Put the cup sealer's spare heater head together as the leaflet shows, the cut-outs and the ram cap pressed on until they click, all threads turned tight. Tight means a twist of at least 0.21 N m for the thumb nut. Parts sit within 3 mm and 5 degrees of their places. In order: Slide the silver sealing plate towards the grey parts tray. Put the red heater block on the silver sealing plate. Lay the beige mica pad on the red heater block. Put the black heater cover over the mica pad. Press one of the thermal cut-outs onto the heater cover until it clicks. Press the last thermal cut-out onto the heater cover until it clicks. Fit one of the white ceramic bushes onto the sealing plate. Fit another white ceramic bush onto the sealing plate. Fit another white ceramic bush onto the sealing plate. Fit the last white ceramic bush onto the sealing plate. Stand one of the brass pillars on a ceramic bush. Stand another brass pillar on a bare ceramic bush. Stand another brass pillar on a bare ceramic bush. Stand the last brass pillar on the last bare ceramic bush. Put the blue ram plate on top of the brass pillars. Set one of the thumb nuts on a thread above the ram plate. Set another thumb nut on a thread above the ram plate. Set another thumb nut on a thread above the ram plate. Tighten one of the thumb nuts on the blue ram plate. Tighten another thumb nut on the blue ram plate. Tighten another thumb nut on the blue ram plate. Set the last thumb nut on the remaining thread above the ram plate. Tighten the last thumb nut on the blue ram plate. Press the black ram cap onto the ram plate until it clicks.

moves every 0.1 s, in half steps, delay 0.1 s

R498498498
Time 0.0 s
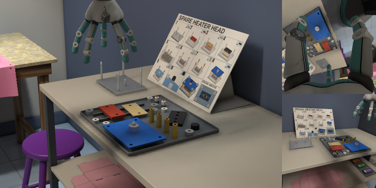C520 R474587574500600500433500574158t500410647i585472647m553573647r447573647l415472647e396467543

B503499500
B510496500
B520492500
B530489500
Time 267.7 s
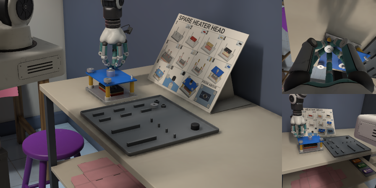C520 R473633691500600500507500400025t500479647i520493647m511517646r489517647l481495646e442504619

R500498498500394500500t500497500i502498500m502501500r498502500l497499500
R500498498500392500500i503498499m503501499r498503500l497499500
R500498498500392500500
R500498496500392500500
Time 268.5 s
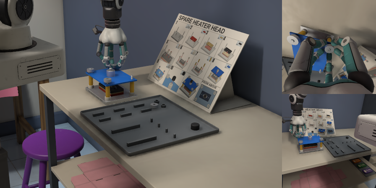C520 R473633692501600500600499509033t500475647i523491646m514520646r486520646l476493646e442504619

R500498496500392500500r499500500
R500498496500392500500
R500498498500392500500
R500498498500392500500l499499500
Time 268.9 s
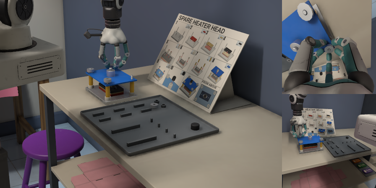C520 R473633691500600501563499578035t500475647i524492647m515521647r485520647l476493646e442504619

R500498498500392500500
R500496496500392500500
R500496496500392500500
R500498498500392500500
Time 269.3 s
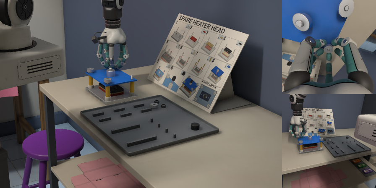C520 R473633691500600500488500599035t500475647i524492647m515521647r485520647l476492646e442504619

R500498498500392498500
R500498496500392498500
R500498496500392500500
R500498498500392500500
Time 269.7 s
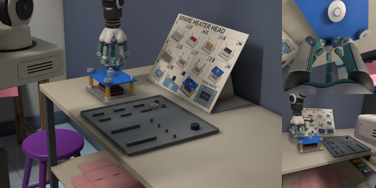C520 R473633691500600500420500560035t500475647i524492647m515521647r485520647l476492646e442504619

R500498498500392500500
R500498498500392500500
R500498496500392500500
R500496496500392500500
